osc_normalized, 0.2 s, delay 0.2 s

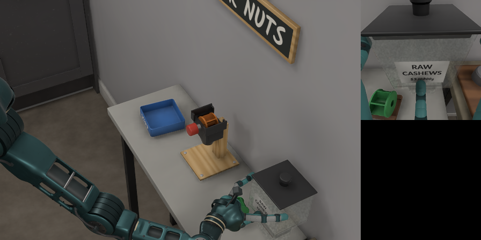R 608 -409 165, 95 -17 -28, -30 -81 -50, 131, tips 0 -88 151, 85 49 144, -30 17 150. Base. Camera -126 -974 1343, 45 57 -69, 78 -62 0

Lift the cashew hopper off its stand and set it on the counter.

[0.000, 0.000, 0.000, 0.000, 0.000, 0.000, -1.00, 0.000, -0.051, -0.042, 0.000, 0.000, 0.000, -0.118, 0.064, -0.059, 0.000, 0.000, 0.000]
